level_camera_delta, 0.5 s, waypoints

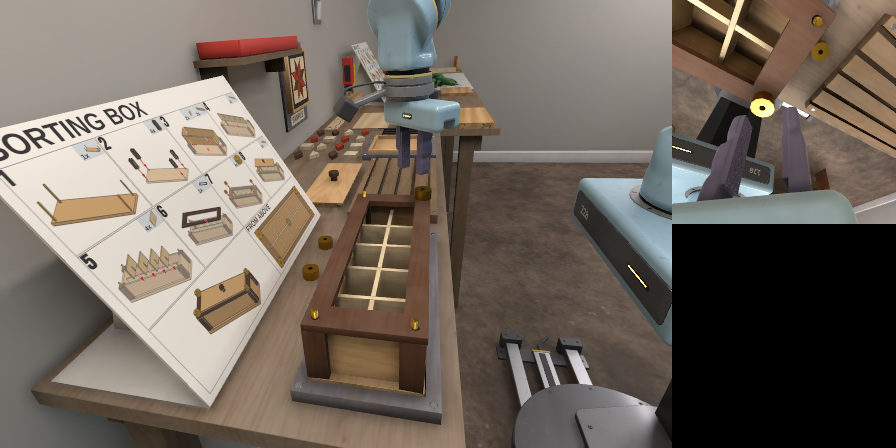R 92 172 527, 0 100 -1, -52 1 85, 29. Base. Camera 297, -3 46 89, 100 7 0

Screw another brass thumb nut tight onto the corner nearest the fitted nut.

R469500499500392501500 B500500500
